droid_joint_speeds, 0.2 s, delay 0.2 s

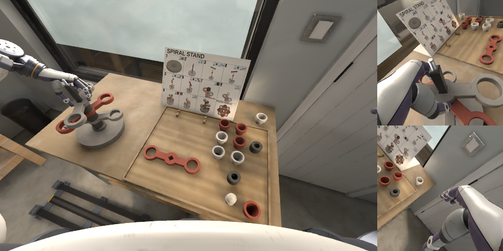R joints -48 68 96 130 96 -99 19, 304 -450 349, 0 0 -100, 100 0 0, 96, tips 15 -12 123, 21 106 124, 4 106 125, -13 107 122, -28 104 102. L joints 88 57 -91 47 134 -92 -60, 562 441 197, -33 -23 -92, -55 84 -1, 47, tips 14 -17 124, 24 -79 126, 6 -78 124, -10 -43 56, -22 -42 51. Torso joints 688. Base. Head 0 52. Camera 125 0 592, 62 0 -79, 0 -100 0

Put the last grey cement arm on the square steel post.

[0.00, 0.00, 0.00, 0.00, 0.00, 0.00, 0.00, 0.00, 0.000, 0.000, 0.000, 0.000, 0.000, 0.000, 0.000, 0.000, 0.000, 0.000, 0.000, 0.000, 0.000, 0.000, 0.000, 0.00, 0.00, 0.00, 0.00, 0.00, 0.00, 0.00, 0.44, -0.004, 0.071, 0.008, 0.005, -0.060, 0.006, -0.001, -0.036, 0.003, 0.000, 0.000, 0.000, 0.000, 0.000, 0.000, 0.000, 0.000, 0.000, 0.00, 0.00, 0.00]
